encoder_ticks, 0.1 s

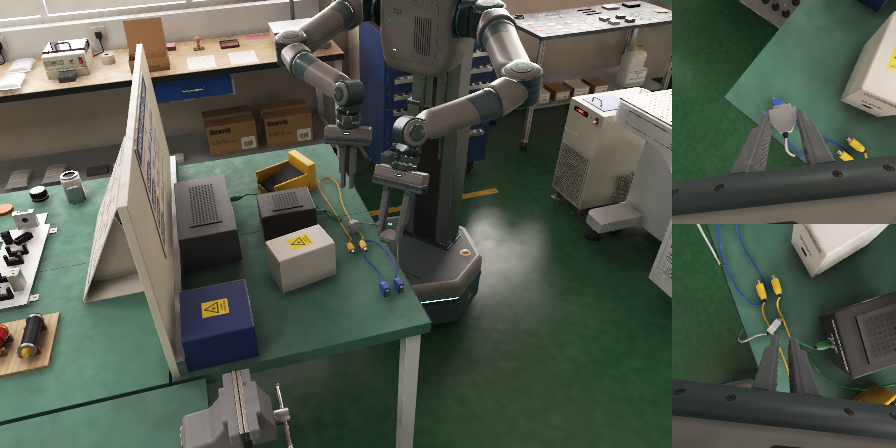R joints 84 1 -94 75 -106 75 51, 688 125 152, 23 11 -97, 42 -91 0, 13. L joints 82 40 -91 71 -111 64 44, 831 362 156, 42 6 -91, 13 -99 0, 38. Torso joints 810. Base. Camera 1770 939 968, -64 -51 -58, -60 80 -4
3006,2064,979,2897,841,2897,2624,13,2985,2505,1016,2859,782,2773,2549,38,810,0,0,2048

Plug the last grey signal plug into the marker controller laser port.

2991,2026,968,2870,810,2917,2777,13,2985,2506,1016,2860,782,2773,2549,28,810,0,0,2048
